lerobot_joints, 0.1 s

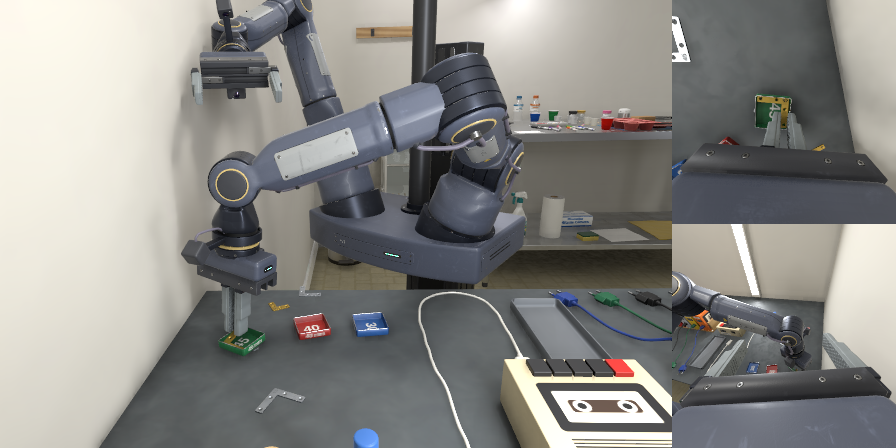R joints -13 2 1 112 54 31 93, 470 -35 355, 53 75 -39, 82 -57 1, 110. L joints 7 64 41 74 119 -66 60, 577 46 27, 7 -7 -99, 19 -98 9, 9. Torso joints 449. Camera 928 558 379, -72 -62 -31, -65 76 -3
{"right_j1.pos": -13.4, "right_j2.pos": 2.5, "right_j3.pos": 1.3, "right_j4.pos": 111.7, "right_j5.pos": 54.3, "right_j6.pos": 30.9, "right_j7.pos": 92.9, "right_grip.pos": 100, "left_j1.pos": 6.8, "left_j2.pos": 64.1, "left_j3.pos": 41.4, "left_j4.pos": 74.4, "left_j5.pos": 119.2, "left_j6.pos": -66.2, "left_j7.pos": 60.1, "left_grip.pos": 8, "t1.pos": 448.7}

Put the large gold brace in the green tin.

{"right_j1.pos": -13.4, "right_j2.pos": 2.5, "right_j3.pos": 1.3, "right_j4.pos": 111.7, "right_j5.pos": 54.3, "right_j6.pos": 30.9, "right_j7.pos": 92.9, "right_grip.pos": 100, "left_j1.pos": 6.9, "left_j2.pos": 64.0, "left_j3.pos": 41.4, "left_j4.pos": 74.5, "left_j5.pos": 119.3, "left_j6.pos": -66.1, "left_j7.pos": 60.6, "left_grip.pos": 17, "t1.pos": 448.7}
